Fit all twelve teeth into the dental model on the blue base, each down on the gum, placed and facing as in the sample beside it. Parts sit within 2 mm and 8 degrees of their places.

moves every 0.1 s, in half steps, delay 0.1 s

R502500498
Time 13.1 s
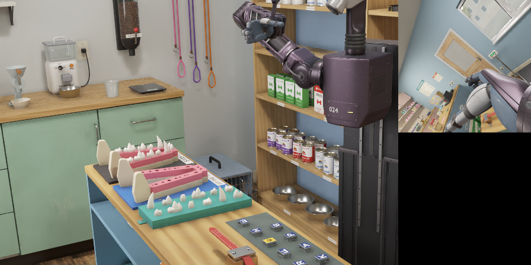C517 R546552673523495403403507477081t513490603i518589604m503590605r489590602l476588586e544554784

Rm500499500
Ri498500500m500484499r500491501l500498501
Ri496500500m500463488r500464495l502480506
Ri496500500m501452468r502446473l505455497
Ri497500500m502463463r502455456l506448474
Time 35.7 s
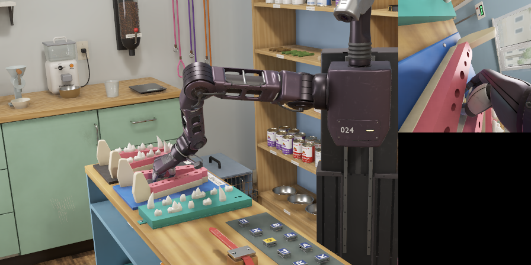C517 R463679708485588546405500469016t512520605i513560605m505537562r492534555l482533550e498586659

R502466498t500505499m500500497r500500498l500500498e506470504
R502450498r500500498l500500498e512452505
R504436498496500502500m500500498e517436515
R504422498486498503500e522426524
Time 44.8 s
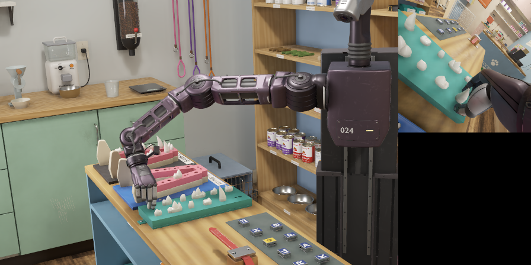C517 R456676656500600500541500409017t513519605i513560606m505537563r492534555l482533550e499601697

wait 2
R502498498
Rt500506500i500494500
hold
Ri500494500
Rt500505500i501494500
Rt500504500i501494500
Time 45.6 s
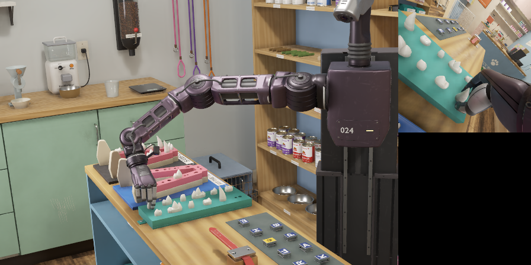C517 R456676656500600500541500409009t513524605i513554606m505537563r492534555l482533550e499601697

Rt500505500i501494500
Rt500502499i500496499
Rt500505498i500495498m500500498r500500498l500500499
R502498500m500500497l500500498
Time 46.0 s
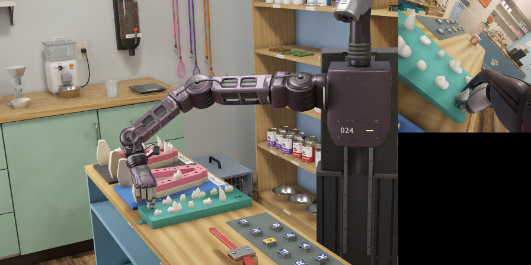C517 R456675656500600500541500409005t513526605i513551606m505537563r492534555l482533550e499601697

R502488498t501508498i501493498r500500497
R502474498m500500497l500500498
R504456498
R504442500500502500500
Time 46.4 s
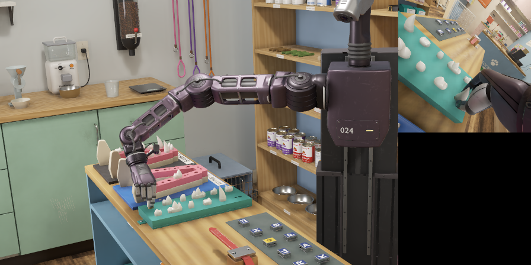C517 R456673656500600500541500409005t513527604i513551606m505537560r492534553l482533548e499600698

R506428506504510500500t500506499m500500499r499501499l501500499
R509420513508522503500
R514438525516540505500e531460561
R519464536524556506500e538452559
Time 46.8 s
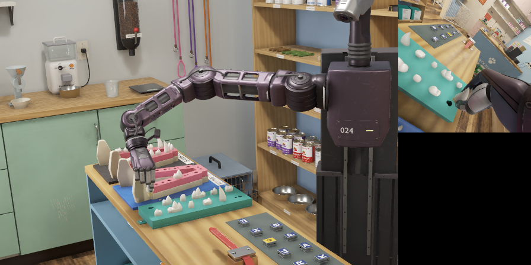C517 R457661657499600503535503406005t513526605i513550606m505537558r492534552l482533547e502595705

R521486544528570502500
R522492548530576500500
R522496550528578496500
R520496550525580494500
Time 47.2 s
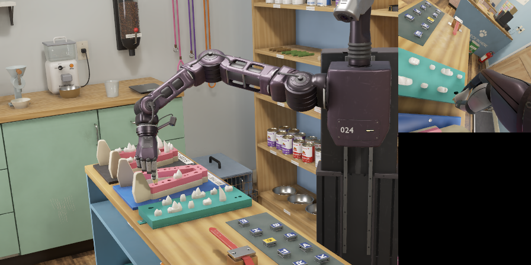C517 R460656666502598520492521402005t513526605i513550606m505537558r491534551l482533547e510583714

R518496552521580490500
R520496554519580489500
R520498556515580489500e509434459
R520498556511580491500e506436444
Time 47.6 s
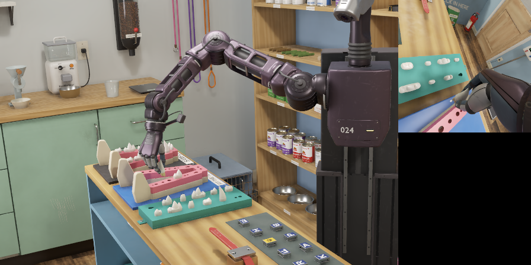C517 R464655676519594529451534420005t513526605i513550606m505537558r491534551l482533547e514569712

R520498558507580492500e505444440
R522498558504580494500e504456446
R521498562502580498500e504464452
R523500562500580502500e501472456
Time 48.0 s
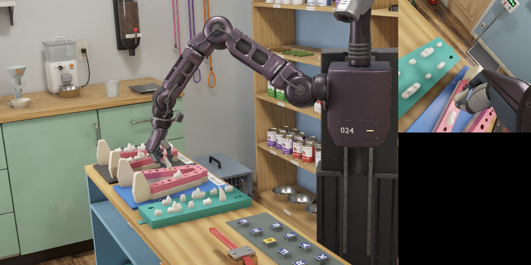C517 R469655688540590517417543465005t513526605i513550606m505537558r491534551l482533547e515557701

R523500560499578508500e503476460
R526500558501578512500e503482464
R528500558505580514500e501486466
R530500558507580517500e498490468
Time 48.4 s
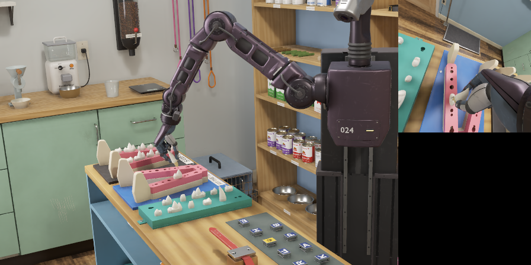C517 R473655700539592494409539513005t513526605i513550606m505537558r491534551l482533547e516551693

R528500556510578521500e495494465
R528502554514578521500
R528504552519580519500
R528506550523580520500e479514460
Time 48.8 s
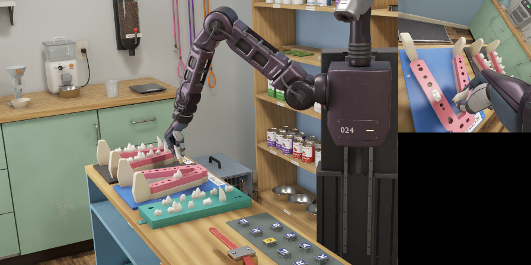C517 R478655711520597484425526561005t513526605i513550606m505537558r491534551l482533547e516549687

R526514548525574516500e473526466
R525522544525566512500e470534478
R520526532521552508500e471536492
R513524519516536505500e479530506
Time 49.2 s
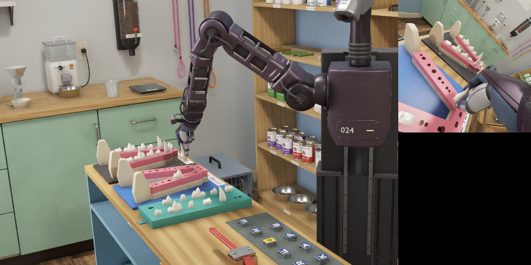C517 R482658722503600493463507593005t513526605i513550606m505537558r491534551l482533547e512553681

R507518509508518503500
R506510502
hold
hold
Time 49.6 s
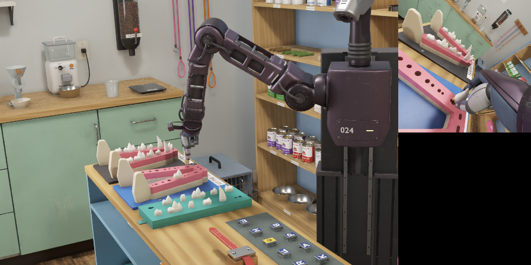C517 R483662725500600500479500598005t513526605i513550606m505537558r491534551l482533547e509557682

R502500498
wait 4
R502500500
R504502502
R504506500
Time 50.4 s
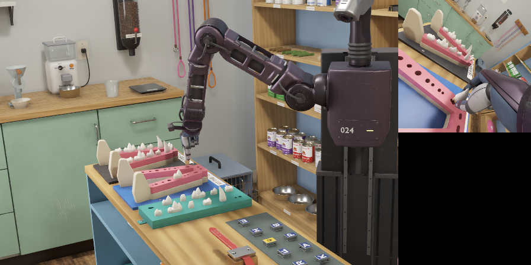C517 R483662725500600500479500598005t513526605i513550606m505537558r491534551l482533547e509557682

R504508500e499506518
R502514498e498510524
R502518498e496514528
R502522498e494518526
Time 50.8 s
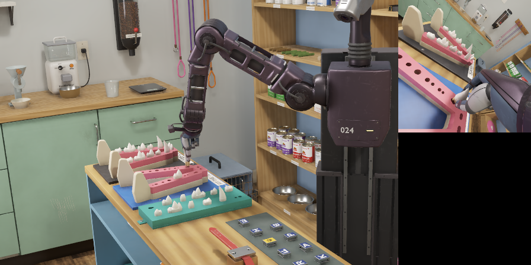C517 R484664725500600500479500598005t513526605i513550606m505537558r491534551l482533547e509558685

R502522498e492520523
R502516498e495516516
hold
hold
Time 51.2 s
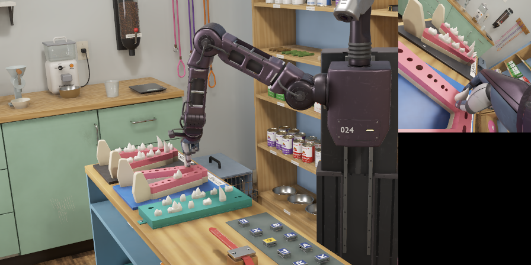C517 R484668725500600500479500598005t513526605i513550606m505537558r491534551l482533547e508561690

hold
hold
hold
hold
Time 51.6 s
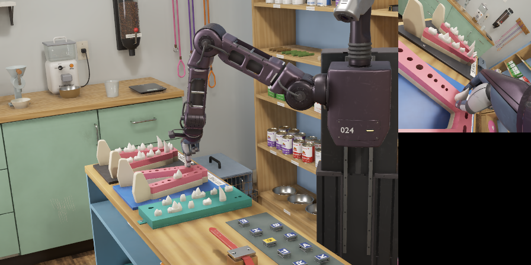C517 R484668725500600500479500598005t513526605i513550606m505537558r491534551l482533547e508561690

R502500500
hold
hold
hold
R502500498t501504499i501497499
